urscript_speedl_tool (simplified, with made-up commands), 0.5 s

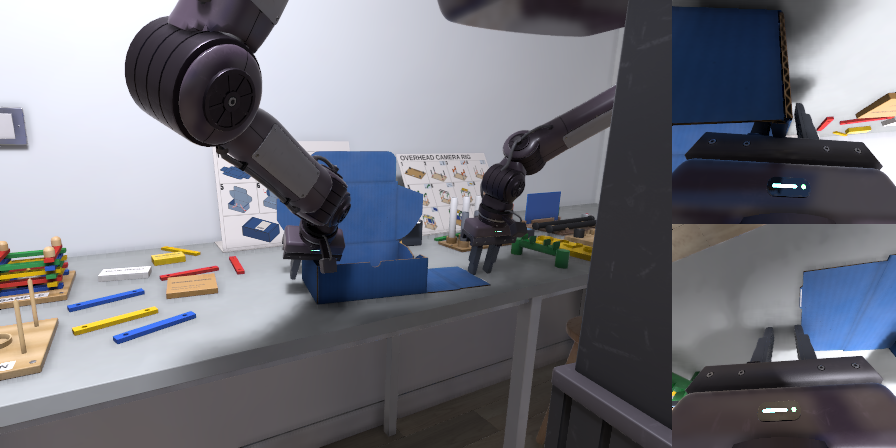R 333 288 894, -6 97 25, -96 1 -28, 29. L -65 272 802, -24 79 56, -96 -11 -25, 31. Base. Camera 302, 0 21 98, 100 -1 0

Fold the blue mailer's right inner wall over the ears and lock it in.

right: speedl(in_tool([-0.010, 0.004, -0.039, 0.00, 0.00, 0.00]), a=5)
right: rq_move(184)
left: speedl(in_tool([0.000, 0.000, 0.001, 0.00, 0.00, 0.00]), a=5)
left: rq_move(183)
set_base([0.000, 0.000, 0.002])
